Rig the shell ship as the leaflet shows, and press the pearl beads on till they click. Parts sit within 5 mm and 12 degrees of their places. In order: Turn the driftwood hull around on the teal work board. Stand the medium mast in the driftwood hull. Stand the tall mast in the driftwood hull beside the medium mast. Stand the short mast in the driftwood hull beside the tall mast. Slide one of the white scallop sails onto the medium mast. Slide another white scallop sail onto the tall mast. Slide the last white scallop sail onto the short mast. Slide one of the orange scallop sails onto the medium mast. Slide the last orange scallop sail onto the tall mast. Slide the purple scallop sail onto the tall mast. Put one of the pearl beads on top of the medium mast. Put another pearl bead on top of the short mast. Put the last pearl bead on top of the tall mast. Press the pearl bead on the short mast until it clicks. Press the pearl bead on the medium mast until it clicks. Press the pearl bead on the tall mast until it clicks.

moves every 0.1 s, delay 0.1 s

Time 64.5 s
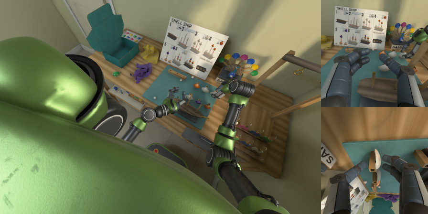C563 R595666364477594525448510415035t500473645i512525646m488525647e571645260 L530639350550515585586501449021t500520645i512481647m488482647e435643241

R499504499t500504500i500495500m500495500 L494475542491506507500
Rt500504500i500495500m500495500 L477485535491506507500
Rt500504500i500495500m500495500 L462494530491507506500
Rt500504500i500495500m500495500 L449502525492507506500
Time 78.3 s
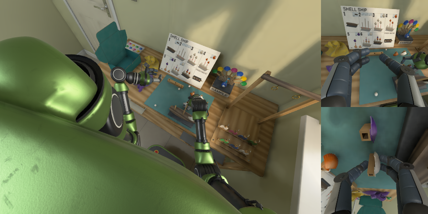C563 R552696357477594525448510415021t500479646i512518647m488517647e557653241 L497636376559546566574500433021t500520645i512481647m488482647e464655278

Rt500510496i500493497m500493497
Rt500514495i500491497m500490496
Ri500491497
Rm500490496
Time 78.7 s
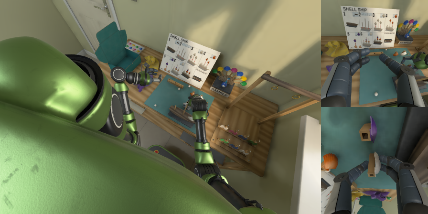C563 R552696356477594525448510415018t500481645i512517646m488516647e557653241 L497636376559546566574500433021t500520645i512481647m488482647e464655278

Rt500511496
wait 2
R500491499
R500483499
R499474499
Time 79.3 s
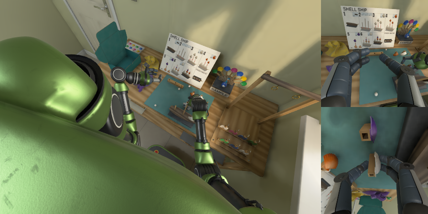C563 R552695356477594525448510415018t500481645i512517646m488516647e557653241 L497636376559546566574500433021t500520645i512481647m488482647e464655278

R498469498501500500500
R495461497503500501500
R493454496504500502500
R490447496505500502500
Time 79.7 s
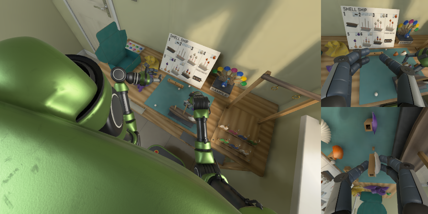C563 R551685356477594526448511415018t500481645i512517646m488516647e557653242 L497636376559546566574500433021t500520645i512481647m488482647e463655278

R489443495506500502500
R488441494506500503500
R488443491506500503500
R489448484506500503500
